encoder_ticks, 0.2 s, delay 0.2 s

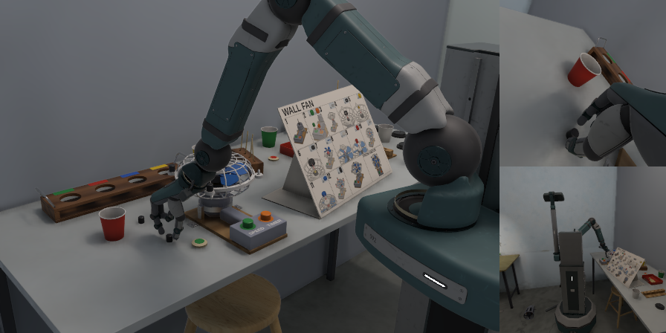R joints 58 43 114 -14 0, 360 -456 24, 0 0 -100, 52 -85 0, 13, tips 16 27 124, 15 67 125, 7 44 74. Torso joints 638. Base. Camera 672 505 580, -44 -82 -37, -88 47 2
2711,2538,3345,1889,2049,13,16,27,124,15,67,125,7,44,74,638,0,0,2048

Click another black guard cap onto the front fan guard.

2712,2549,3342,1880,2049,5,15,33,124,15,61,125,7,43,74,639,0,0,2048
